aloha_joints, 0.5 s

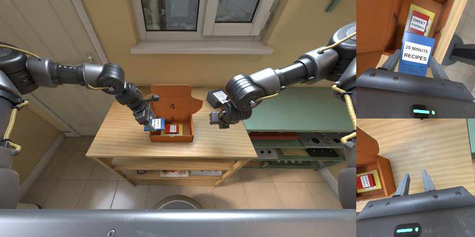R joints 109 25 -120 129 -68 -27 12, 502 -196 121, 46 0 -89, -1 -100 0, 32. L joints 103 30 -115 109 -49 7 -96, 508 127 107, 3 -34 -94, -100 -8 0, 74. Torso joints 728. Base. Head 0 50. Camera 128 0 599, 64 0 -77, 0 -100 0
[1.789, 0.529, -1.999, 1.899, -0.862, 0.126, -1.678, 0.68, 1.897, 0.440, -2.099, 2.260, -1.180, -0.471, 0.203, 0.29, 0.728, 0.000, 0.000, 0.000, 0.000, 0.873]

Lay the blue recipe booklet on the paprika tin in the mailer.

[1.747, 0.319, -1.955, 1.751, -0.869, 0.158, -1.678, 0.65, 1.898, 0.435, -2.099, 2.261, -1.182, -0.470, 0.209, 0.29, 0.728, 0.000, 0.000, 0.000, 0.001, 0.873]
